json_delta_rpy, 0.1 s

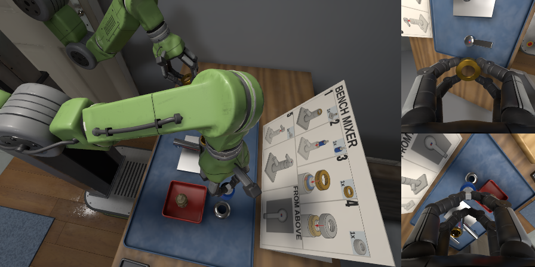R 619 -162 1026, 7 -6 -100, -73 -68 -1, 4, tips 19 -9 145, 18 10 146, -18 5 146, -18 -5 146. L 456 168 1015, 40 -4 -92, -91 -9 -39, 27, tips 19 21 146, 18 -22 146, -18 -20 146, -18 21 146. Base. Camera 607 -306 1463, -13 51 -85, 98 18 -4

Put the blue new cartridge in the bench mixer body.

{"right": {"position": {"x": -9.0, "y": 23.0, "z": 2.2}, "rotation": {"roll": -0.4, "pitch": 0.1, "yaw": -6.2}, "grip": 0.00}, "left": {"grip": 0.10}}
